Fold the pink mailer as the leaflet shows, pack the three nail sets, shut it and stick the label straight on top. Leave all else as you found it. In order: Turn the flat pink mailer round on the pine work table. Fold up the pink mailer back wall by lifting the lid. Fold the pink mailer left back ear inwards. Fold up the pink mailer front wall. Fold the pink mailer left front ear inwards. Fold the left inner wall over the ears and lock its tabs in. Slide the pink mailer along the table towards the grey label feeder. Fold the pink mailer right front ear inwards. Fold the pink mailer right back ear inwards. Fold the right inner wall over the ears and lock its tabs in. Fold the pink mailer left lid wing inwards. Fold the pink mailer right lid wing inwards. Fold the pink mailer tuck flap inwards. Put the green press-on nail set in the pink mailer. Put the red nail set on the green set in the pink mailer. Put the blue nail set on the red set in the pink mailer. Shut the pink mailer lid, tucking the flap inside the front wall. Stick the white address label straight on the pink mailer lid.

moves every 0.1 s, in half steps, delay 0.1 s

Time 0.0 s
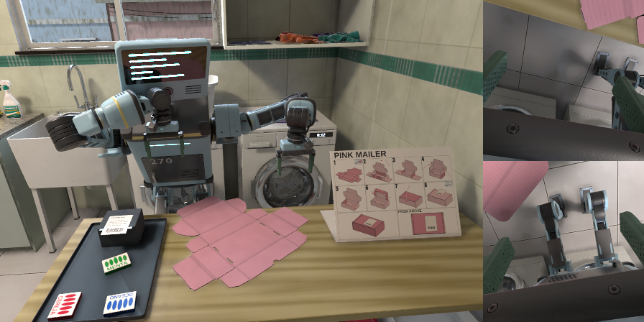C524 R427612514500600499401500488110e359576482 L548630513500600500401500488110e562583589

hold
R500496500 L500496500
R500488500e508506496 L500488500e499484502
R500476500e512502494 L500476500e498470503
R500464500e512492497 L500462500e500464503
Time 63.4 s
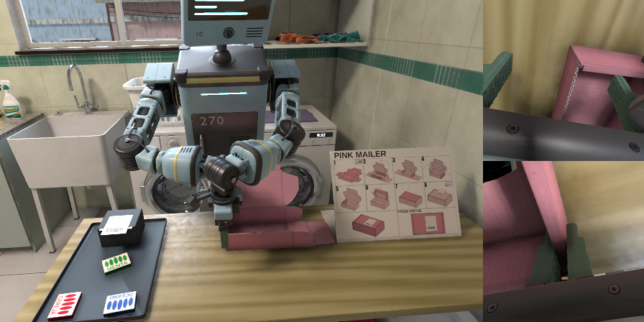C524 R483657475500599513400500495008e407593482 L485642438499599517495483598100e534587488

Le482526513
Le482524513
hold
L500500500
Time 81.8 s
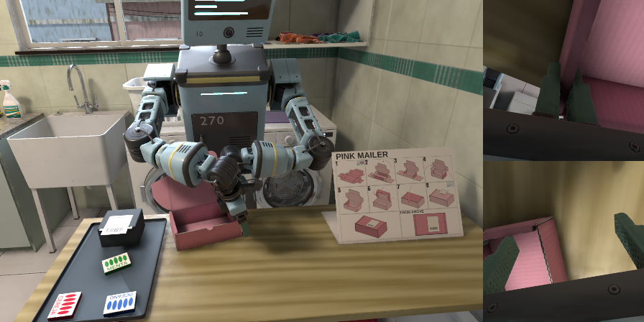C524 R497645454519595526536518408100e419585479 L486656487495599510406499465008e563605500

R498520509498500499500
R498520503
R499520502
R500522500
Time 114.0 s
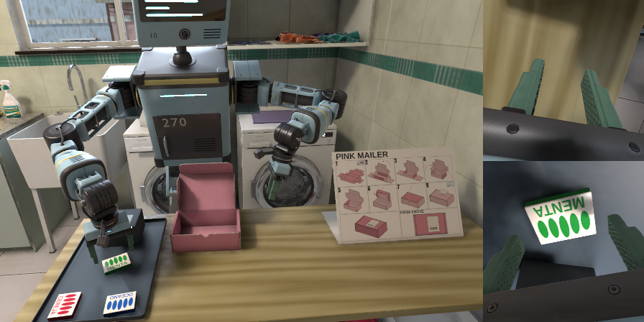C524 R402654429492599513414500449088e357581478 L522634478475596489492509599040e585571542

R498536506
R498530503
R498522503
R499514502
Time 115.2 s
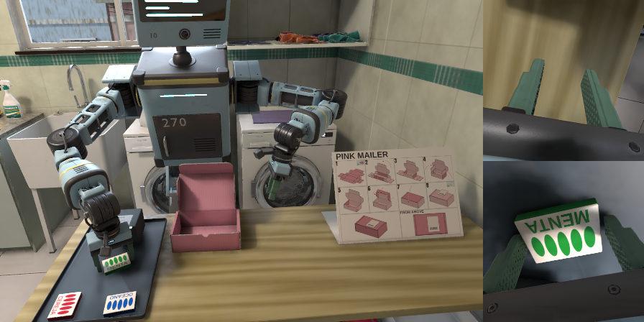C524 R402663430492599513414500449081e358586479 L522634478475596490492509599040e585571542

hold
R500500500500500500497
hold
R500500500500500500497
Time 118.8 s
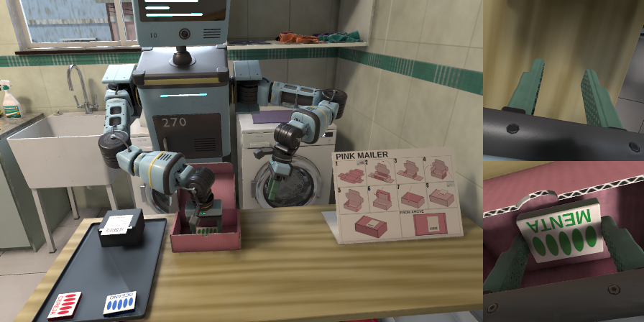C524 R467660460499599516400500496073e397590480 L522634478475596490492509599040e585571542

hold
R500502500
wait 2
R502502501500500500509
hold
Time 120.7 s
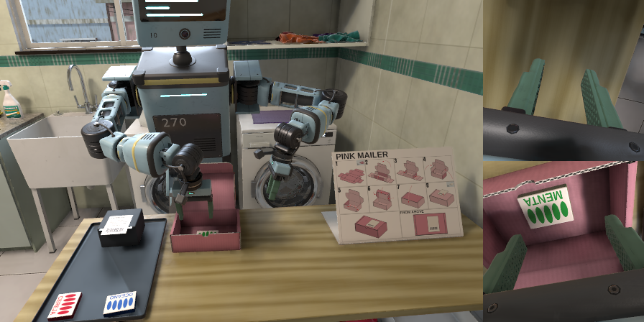C524 R458639454499599516400500496082e388579475 L522634478475596490492509599040e585571542

R392502465
R387506469497500500500e404494505
R385510465494500501500e406492509
R390512451488498498491e415492514
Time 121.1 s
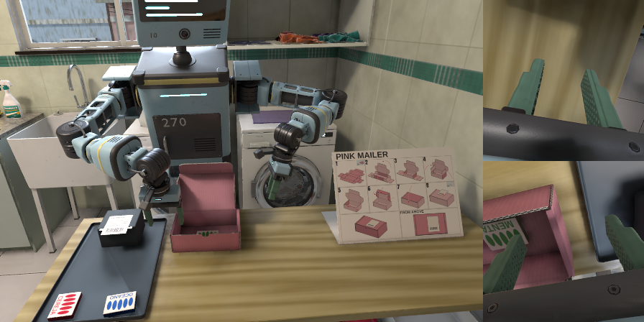C524 R435640447499599514400500496082e370579475 L522634478475596489492509599040e585571542

R397518434481496498500e425496517
R404518419473494499500e437496519
R407522408468496498500e444500519
R411520404467496497500e452502518
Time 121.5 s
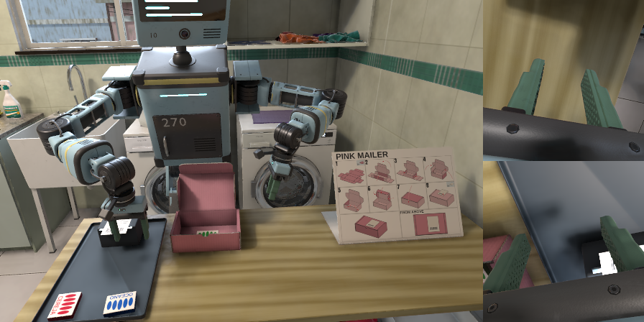C524 R413643432501600499400501492073e353577479 L522634478475596489492509599040e585571542

R409520402466494498500e455504521
R411520404464494497500e461508520
R412518405464494497500e467510519
R419516415468496498500e476512514
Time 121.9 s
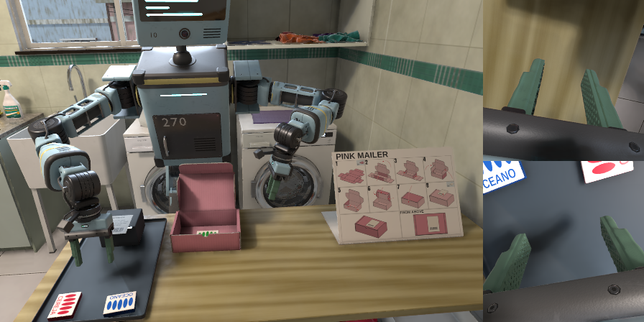C524 R394647411504597475401501488073e344578483 L522634478475596489492509599040e585571542

R435512431474496497500
R458506454483498499500
R482502478
hold
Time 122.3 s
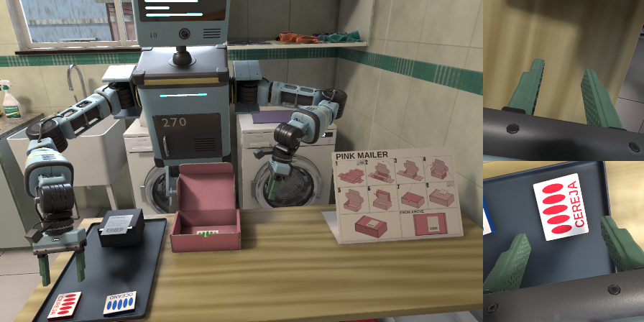C524 R382650398505592460401500485073e340581485 L522634478475596490492509599040e585571542

R503500500498500499500
hold
hold
R501514496
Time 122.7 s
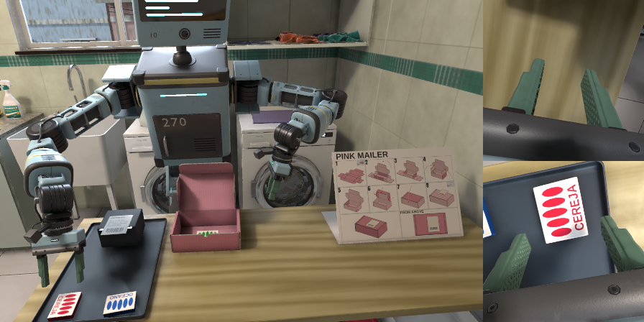C524 R382650398506591459401500485073e340581485 L522634478475596489492509599040e585571542

R503526490500498500500
R506536487
R507538485500498500500
R504538485
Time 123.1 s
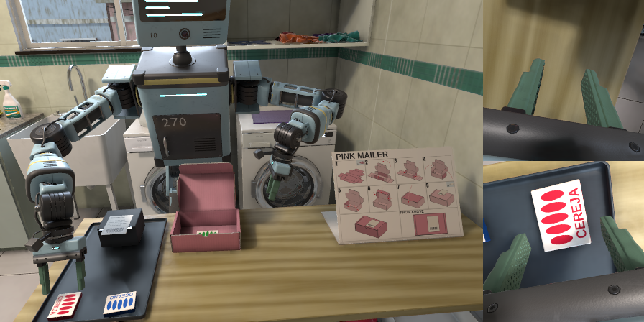C524 R383655396506591460401500484073e343583484 L522634478475596490492509599040e585571542

R504532485
R503524490
R502516491
R501508496
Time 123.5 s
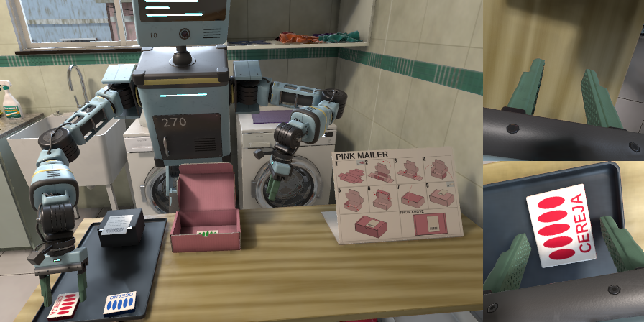C524 R384662393507591460401500484073e349587483 L522634478475596490492509599040e585571542

hold
hold
R500500500500500500497
hold
R500500500500500500497
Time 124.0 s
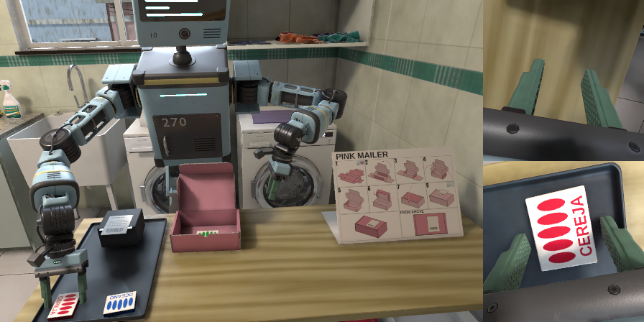C524 R384662393507591460401500484070e350588483 L522634478475596489492509599040e585571542

hold
R500500500500500500497
hold
R500500500500500500497
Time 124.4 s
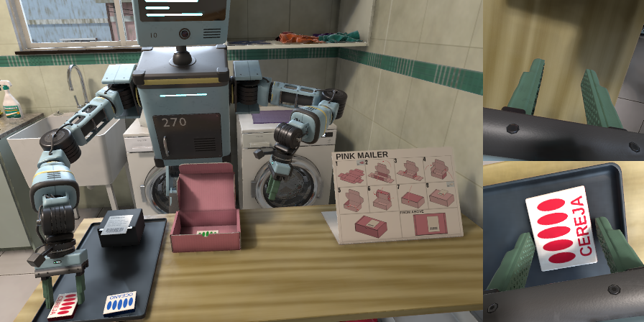C524 R384662393507591460401500484064e350588483 L522634478475596490492509599040e585571542

hold
R500500500500500500497
hold
R500500500500500500497
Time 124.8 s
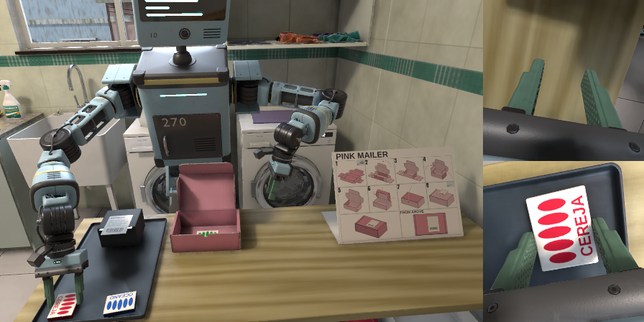C524 R384662393507591460401500484058e350588483 L522634478475596490492509599040e585571542

hold
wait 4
R495478496
R495456493500498500500
R501440498500490500500
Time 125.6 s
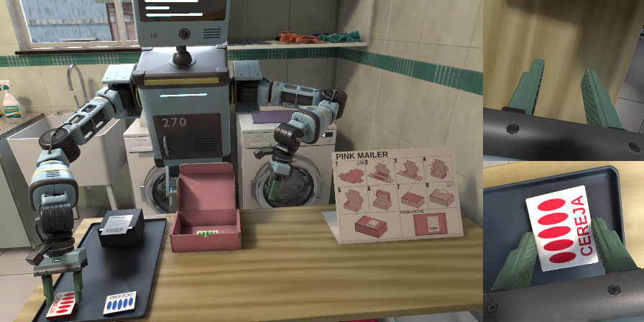C524 R383659392507591460401500484057e350587483 L522634478475596490492509599040e585571542

R513442516501480498500e468466502
R535452540502464497500
R554468564504448498500
R567480576504440498500
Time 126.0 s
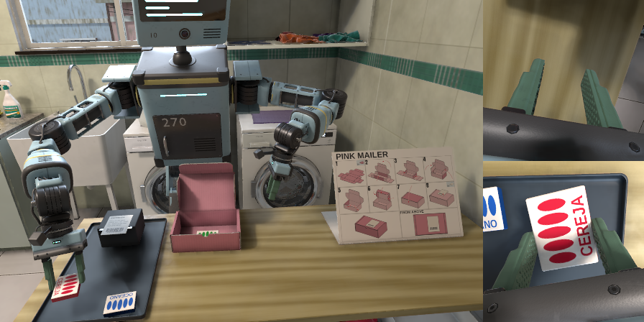C524 R388649398515592463407501464057e343581484 L522634478475596490492509599040e585571542

R572484583504436495500
R574486587504434495500
R573486588504434495500e488496506
R573486588505434497500
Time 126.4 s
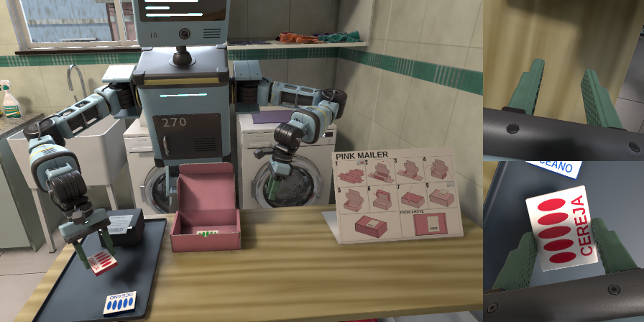C524 R403645416532592477433505426057e337581487 L522634478475596490492509599040e585571542

R573484588505434497500
R573484588504434495500
R571486587504436495500
R576488578505444497500
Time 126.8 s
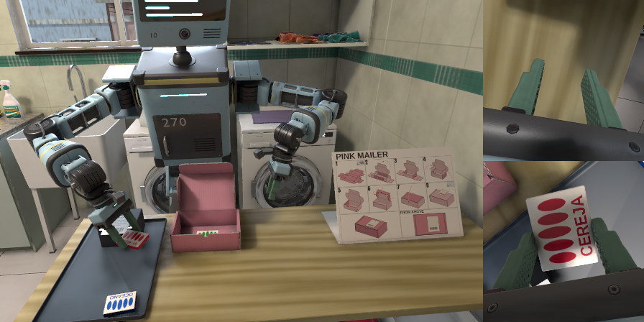C524 R418642435540591498476508403057e337581487 L522634478475596490492509599040e585571542

R583488566504456498500e546500475
R594490549504474498500e559498470
R604490534504488498500e572500470
R607492526504496501500e581502472
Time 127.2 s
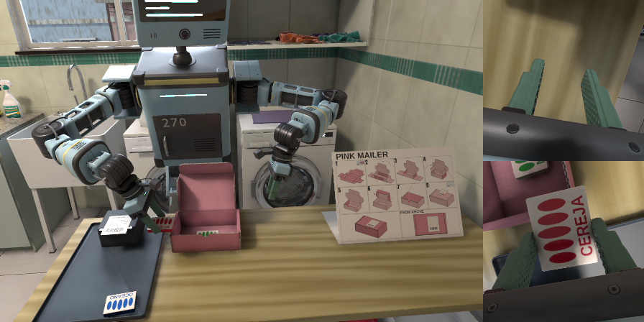C524 R437639447540591512503512401057e346581482 L522634478475596490492509599040e585571541

R606498528504500501500e581504478
R597504536e571508485
R584508542e560510492
R566524542498500499500e547514496
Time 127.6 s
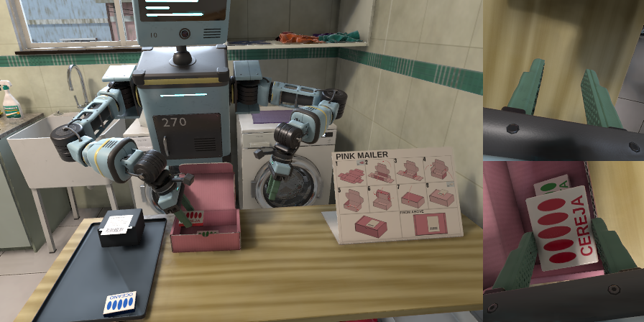C524 R459639454540591514504514401057e363582477 L522634478475596490492509599040e585571542

R548536536493500499500e533518501
R525558523487500500500e516526505 L500500500
R509566507483500499500
R500564500486500499500
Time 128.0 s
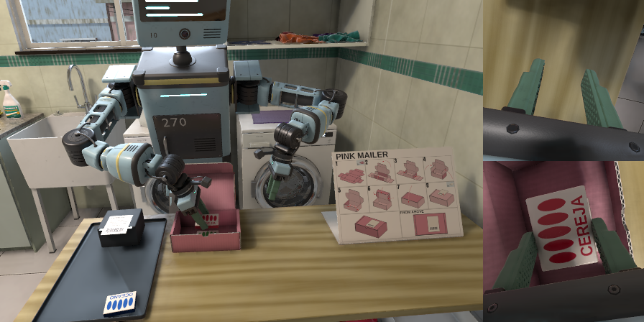C524 R467649460540591508504507400057e371586477 L522634478475596490492509599040e585571542

R498552496488500498500
R498534496
R498520499
hold
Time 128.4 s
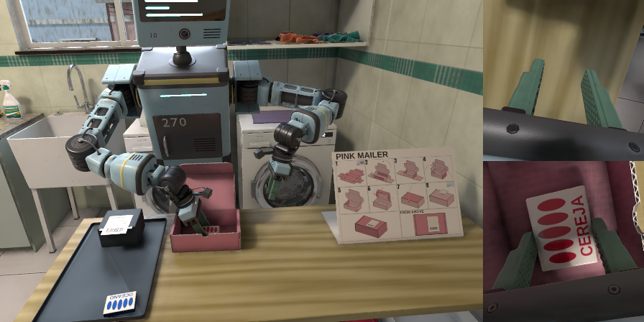C524 R467658460541591502504500400057e371591479 L522634478475596489492509599040e585571542

hold
hold
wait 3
R500498500
hold
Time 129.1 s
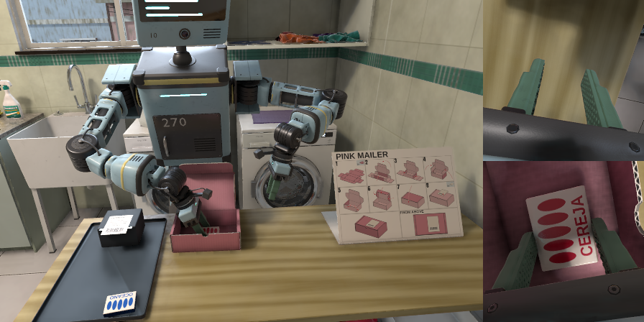C524 R467659460541591502504500400057e371592479 L522634478475596490492509599040e585571542

hold
hold
R500502500500500500490
R500504500500500500513
hold
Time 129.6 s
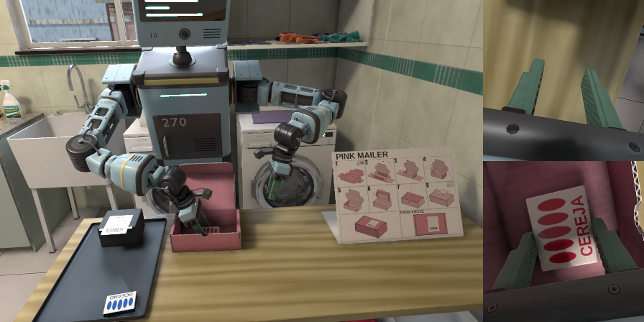C524 R467659460541591502504500400056e371592479 L522634478475596490492509599040e585571542

hold
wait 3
R500496500
R503468502506500499500
R505436504513500500500
